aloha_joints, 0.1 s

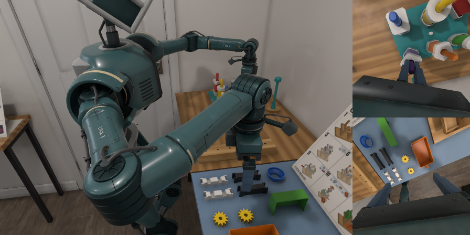R joints 95 65 -83 112 -84 100 -133, 413 -298 246, 0 0 -100, 0 -100 0, 110. L joints 83 55 -85 76 -94 90 3, 525 388 144, -3 2 -100, 31 95 1, 13. Torso joints 409. Base. Camera 324 -721 660, -13 84 -53, 99 11 -7
[1.448, 0.956, -1.484, 1.323, -1.647, 1.578, 0.053, 0.12, 1.660, 1.138, -1.449, 1.953, -1.461, 1.740, -2.314, 1.00, 0.409, 0.000, 0.000, 0.000]

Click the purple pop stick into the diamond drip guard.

[1.435, 0.957, -1.487, 1.325, -1.652, 1.564, 0.056, 0.00, 1.659, 1.138, -1.449, 1.954, -1.462, 1.740, -2.314, 1.00, 0.409, 0.000, 0.000, 0.000]
